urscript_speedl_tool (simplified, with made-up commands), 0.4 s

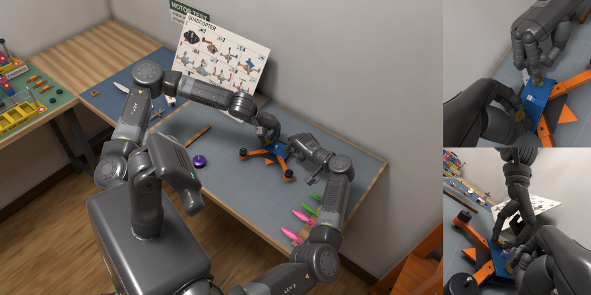R 232 889 756, -34 79 50, -46 -61 65, 0, tips 21 44 80, 17 50 125, 6 43 74, -10 40 66, -22 39 60. L 164 894 801, 1 100 0, -93 1 -36, 11, tips 24 -34 124, 24 -62 125, 5 -58 125, -10 -40 58, -22 -40 52. Base. Camera 935, 0 76 65, 100 0 0

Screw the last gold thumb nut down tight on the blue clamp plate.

right: speedl(in_tool([-0.001, -0.001, -0.001, 0.00, 0.00, 0.00]), a=5)
right: rq_move(255)
right: set_thumb([0.000, 0.000, 0.000])
right: set_index([0.000, 0.000, 0.000])
right: set_middle([0.000, 0.000, 0.000])
right: set_ring([0.000, 0.000, 0.000])
right: set_little([0.000, 0.000, 0.000])
left: speedl(in_tool([0.001, -0.002, 0.000, 0.00, 0.02, 0.01]), a=5)
left: rq_move(208)
left: set_thumb([0.009, 0.022, 0.004])
left: set_index([0.001, -0.019, 0.003])
left: set_middle([0.000, -0.017, 0.002])
left: set_ring([0.000, -0.001, 0.003])
left: set_little([-0.003, 0.002, 0.001])
set_base([0.000, 0.000, 0.000])
